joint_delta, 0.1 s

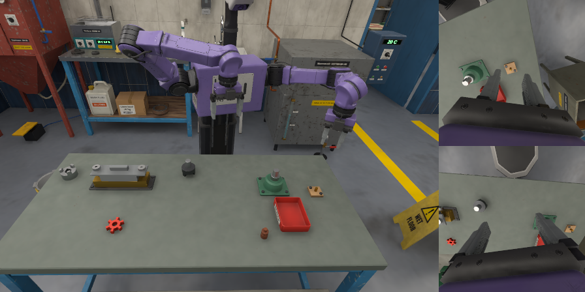R joints 150 38 63 122 -15 -97 98, 345 -98 274, 0 0 -100, 0 100 0, 94. L joints 102 49 92 89 52 127 132, 545 258 215, 0 1 -100, 68 73 0, 45. Torso joints 753. Base. Camera 1123 -362 722, -77 24 -59, 27 96 3

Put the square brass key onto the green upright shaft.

L451453477442528401295489
